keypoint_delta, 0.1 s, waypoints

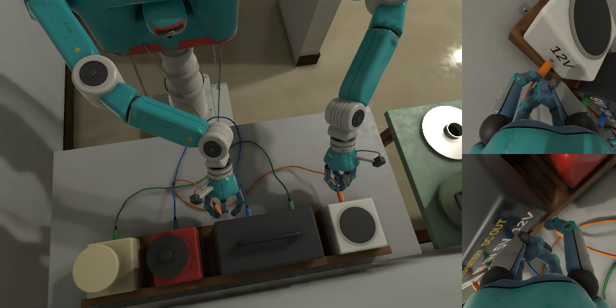R -11 772 110, 9 77 -63, -9 64 77, 0, tips 0 16 96, 20 0 123, 0 -16 72, -20 0 123. L 296 776 178, 13 75 -64, 14 -66 -74, 0, tips 0 -16 97, 5 0 122, 0 16 72, -5 0 122. Base. Camera 840, 0 94 33, 100 -1 0

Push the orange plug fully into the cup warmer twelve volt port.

R500501500501500500500500499t500507489i500500500m500499507r500500500 L501497488502496497501502503t500493489i499500499m500501506r500500501 B500500499
